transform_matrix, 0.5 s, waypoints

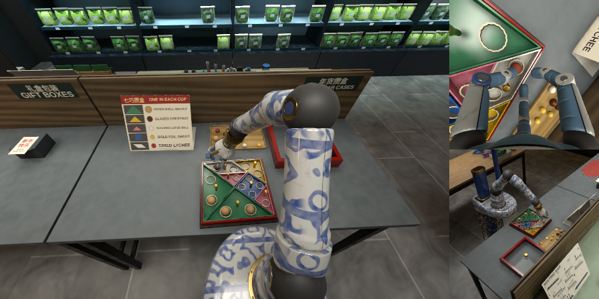R 537 154 74, 16 33 -93, 98 6 19, 28, tips 0 -22 146, 18 11 146, -20 11 146. Base. Camera 18 147 750, 65 -3 -76, -5 -100 0
matrix: -0.121 0.980 0.160 0.537 0.942 0.062 0.331 0.154 0.314 0.191 -0.930 0.074; gripper: 0.028; thumb: 0.000 -0.022 0.146; index: 0.018 0.011 0.146; middle: -0.020 0.011 0.146
base: 0.000 0.000 0.000

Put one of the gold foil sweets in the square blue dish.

matrix: 0.396 0.887 0.237 0.651 0.884 -0.438 0.162 0.105 0.247 0.146 -0.958 0.089; gripper: 0.029; thumb: 0.000 -0.023 0.147; index: 0.019 0.011 0.147; middle: -0.019 0.011 0.147
